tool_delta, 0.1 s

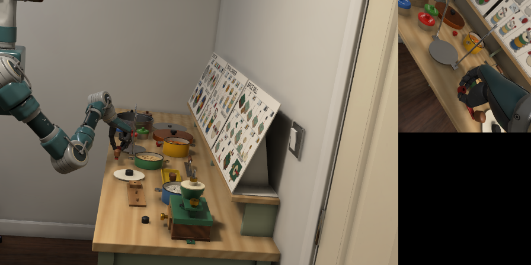R -251 619 2001, 0 100 0, 83 0 56, 14, tips 15 31 124, 24 61 125, 6 61 126, -10 40 59, -21 40 54. Camera 676, 3 25 97, 99 -13 0

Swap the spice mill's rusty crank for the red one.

R485491451501499500486t500513497i499495499m500492497r500501498l500500498
